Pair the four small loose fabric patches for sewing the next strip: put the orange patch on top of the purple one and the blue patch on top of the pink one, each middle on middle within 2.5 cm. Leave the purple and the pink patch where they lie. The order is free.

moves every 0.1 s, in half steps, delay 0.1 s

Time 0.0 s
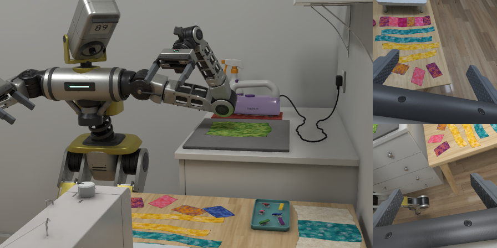C513 R376574615579560493479515403110e302585668 L481553620459559430415501552110e532581686

hold
L510508491503494499500
L524520474509486499486
L537538460513482500500
L548554449515478501487
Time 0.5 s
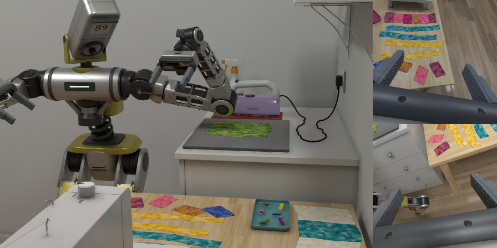C513 R376574615579560493479515403110e302585668 L485556616464562431411500546096e533581686

L555566445517474500500
L556576443518472498487
L553582445518470498500
L552584448520470498487
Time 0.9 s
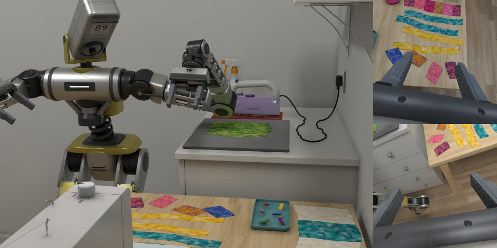C513 R376574615579560493479515403110e302585668 L496572604477571433404495528070e532582688

L551586452520470498500
L548590453520468498487
L544594454520468498500
L541594455520468498487
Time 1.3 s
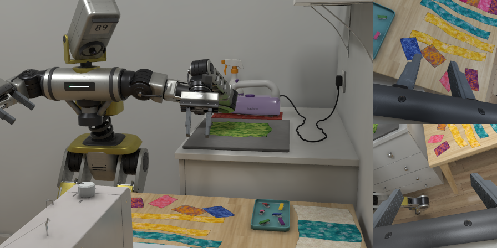C513 R376574615579560493479515403110e302585668 L507591593493581442400494504044e533579687

L540592459518468498500
L537592462517470500497
L530586464517472500500
L524576468517474500500
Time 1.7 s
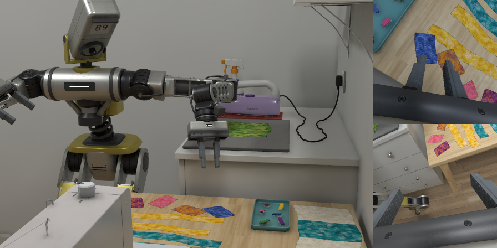C513 R376574615579560492479515403110e302585668 L515612584506589454402496480028e533569680

L517562476515476499500e479452440
L511550481513480500500e477466450
L505534487506486500500e480474459
L500512494503494499500e491486484
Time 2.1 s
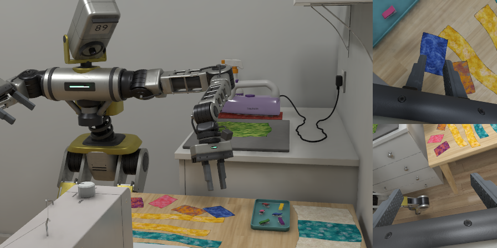C513 R376574615579560493479515403110e302585668 L519625579513593466407500464028e528558667

hold
hold
L501502498
L505520493
L508540490e487490476
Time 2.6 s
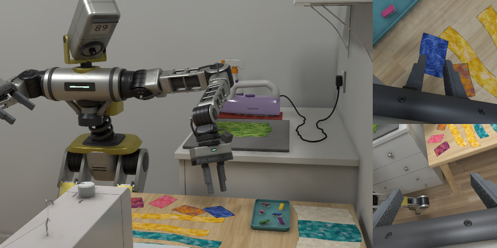C513 R376574615579560493479515403110e302585668 L519626579514593466407500462028e527556665

L506548489e481480470
L505544491e481486470
L504536495e485494476
L501530498e489496483
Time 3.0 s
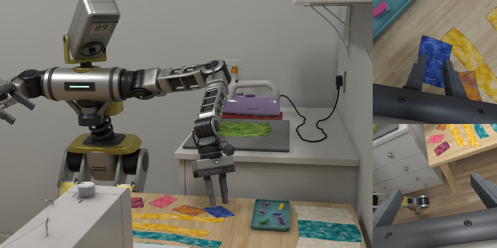C513 R376574615579560493479515403110e302585668 L520635576514593466407500462028e523553659

L501518498e491494488
L500510500e494498492
Le497498497
L501508503502500501494
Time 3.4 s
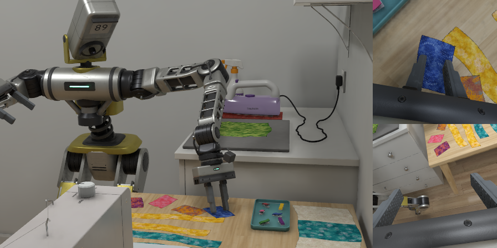C513 R376574616579560492479515403110e302585668 L520639576514593466407500463028e521552657

hold
L499508502502500501494
hold
L501508503500500500494
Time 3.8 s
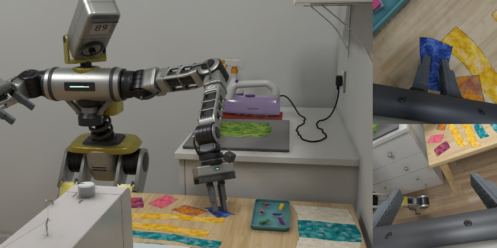C513 R376574615579560493479515403110e302585668 L520639576514593466407500463016e521552656

hold
L501508503502500501497
hold
L501508503502500501497
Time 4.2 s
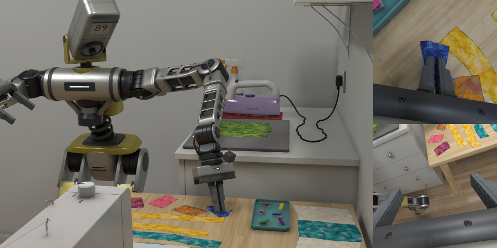C513 R376574615579560493479515403110e302585668 L520639576514593466407500463005e521552657

hold
hold
hold
L499486502
L496464505503500499504
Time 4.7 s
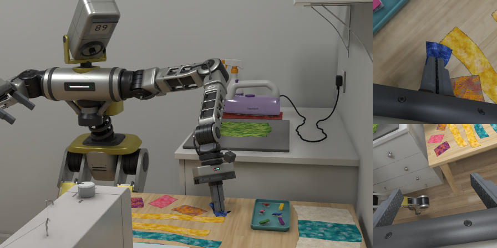C513 R376574615579560493479515403110e302585668 L520639576513593466407500463001e521552656

L479444512500508500500
L459438521500516500500
L438450531502522501500
L424468541504526499500
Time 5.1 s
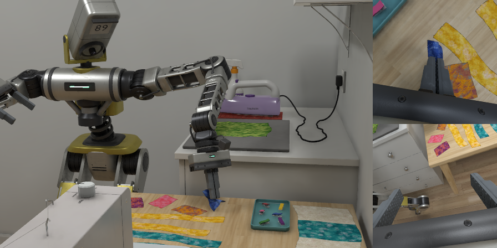C513 R376574615579560493479515403110e302585668 L517630578512593466406500466002e524550663

L416482545503528499500e516514527
L414492546502528501500
L419500544504530501500
L427506538504530501500
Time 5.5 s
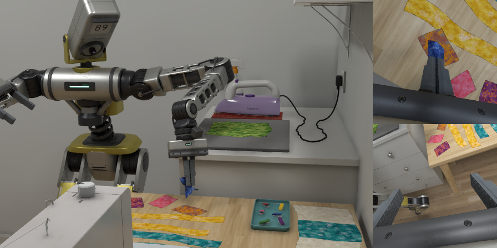C513 R377574615579560493479515403110e302585668 L498624588505594466401501488002e528552668

L437510533502528501500
L448514528502528501500
L459516521504524501500
L469516517502520501500
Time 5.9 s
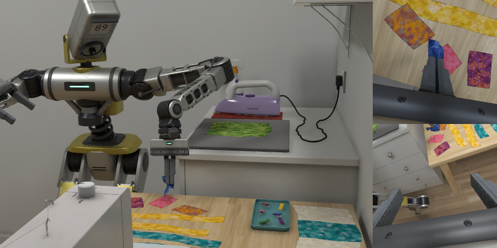C513 R376574615579560493479515403110e302585668 L484625596497594467401501511002e528551668

L484510509502512501500
hold
L500500500499500502500
hold
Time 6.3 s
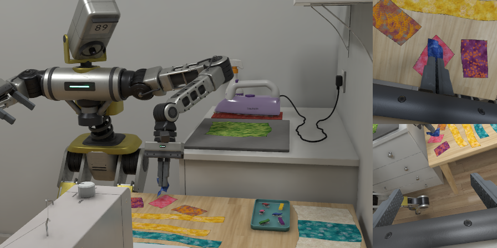C513 R376574615579560493479515403110e302585668 L480628598494595469402500520002e527550667

hold
hold
L498516499500498500500
L498534499500496500500
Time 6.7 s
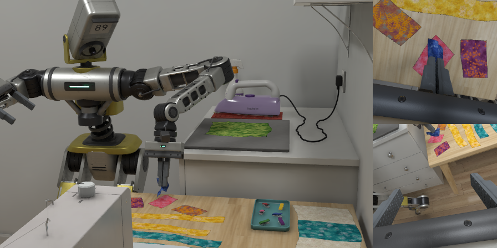C513 R376574615579560493479515403110e302585668 L480628598493595469402500520002e527551667

L498540499
L498540499500498500500
L500534500
L500526500
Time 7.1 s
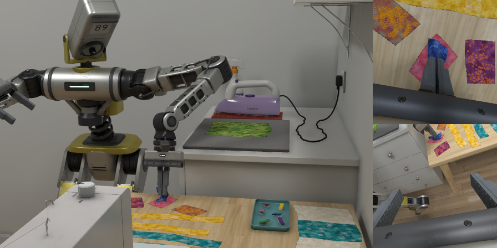C513 R376574615579560493479515403110e302585668 L479636598494595469402500518002e525550663

L500514500
L500506500500500500528
hold
hold
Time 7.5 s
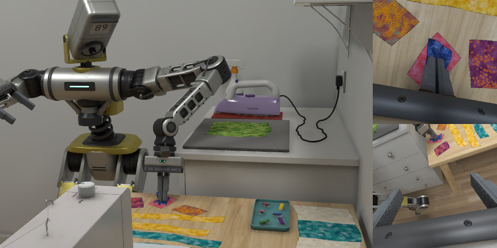C513 R376574615579560493479515403110e302585668 L479639598494595468402500518013e524550661

hold
hold
hold
hold
L503482499
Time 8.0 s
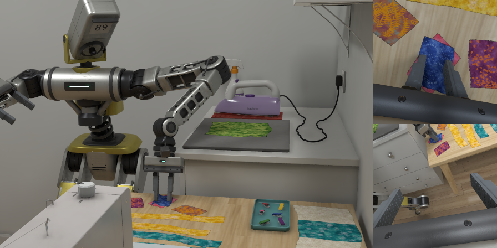C513 R376574615579560493479515403110e302585668 L479639598494595468402500518029e524550661

L505458498500502500500
L519440488498506499500
L538438477498510499503
L552454465500512500500
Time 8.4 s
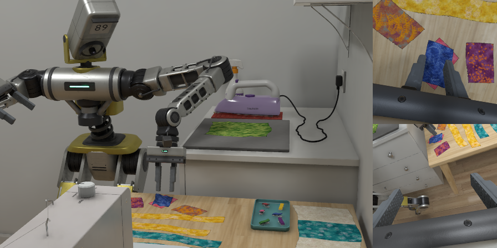C513 R376574615579560493479515403110e302585668 L482629596493594468402500521030e526550666

L561474460499512502500e508516513
L558488461497512501500e504514506
L552500467498512499500e501508498
L542508472498512499500e497502490
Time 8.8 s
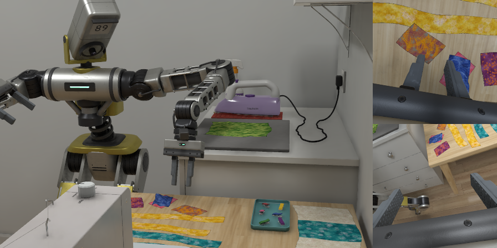C513 R377574615579560493479515403110e302585668 L495624588489594468404499530033e529554670

L531512479498510499500
L517508489
hold
hold
